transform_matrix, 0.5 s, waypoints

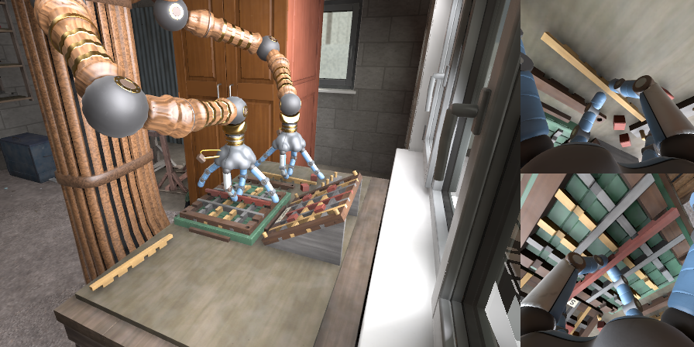R 460 -46 75, -1 0 -100, 8 100 0, 5, tips 0 -12 178, 140 0 161, -1 13 178, -139 0 161. L 561 254 50, 0 1 -100, 15 99 1, 15, tips 0 17 179, 146 0 158, 0 -17 179, -141 0 162. Base. Camera 845 -893 531, -31 87 -38, 94 33 -1
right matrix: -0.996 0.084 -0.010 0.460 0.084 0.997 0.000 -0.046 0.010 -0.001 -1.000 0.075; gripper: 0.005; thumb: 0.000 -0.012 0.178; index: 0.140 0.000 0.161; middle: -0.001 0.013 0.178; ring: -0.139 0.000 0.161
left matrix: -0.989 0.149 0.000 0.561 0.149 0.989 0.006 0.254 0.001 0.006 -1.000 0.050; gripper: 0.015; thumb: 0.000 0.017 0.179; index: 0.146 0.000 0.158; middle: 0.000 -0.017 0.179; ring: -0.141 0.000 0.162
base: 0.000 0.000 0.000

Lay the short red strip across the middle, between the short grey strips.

right matrix: -0.997 0.083 -0.010 0.460 0.083 0.997 0.000 -0.046 0.010 -0.001 -1.000 0.059; gripper: 0.000; thumb: 0.000 0.013 0.161; index: 0.140 0.000 0.160; middle: 0.000 -0.022 0.152
left matrix: -0.987 0.158 -0.003 0.561 0.158 0.987 0.001 0.253 0.003 0.001 -1.000 0.037; gripper: 0.016; thumb: 0.000 0.018 0.179; index: 0.146 0.000 0.157; middle: 0.000 -0.018 0.179; ring: -0.147 0.000 0.158
